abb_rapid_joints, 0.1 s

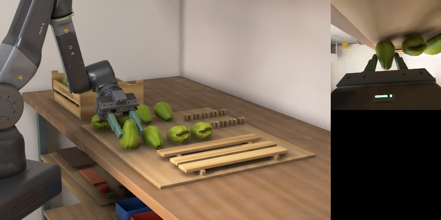R joints 24 36 128 -68 64 -17, 226 -304 59, -52 -68 -51, 79 -61 0, 49. Torso joints 381. Camera -1004 -939 505, 88 38 -27, 40 -92 1
MoveAbsJ [23.9,36.1,128.4,-68.3,64.0,-16.8], vmax, fine, tool0;
g_MoveTo 49.2;
Set_torso [381.0];

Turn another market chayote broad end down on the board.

MoveAbsJ [23.6,36.6,128.2,-68.2,64.7,-16.5], vmax, fine, tool0;
g_MoveTo 65.2;
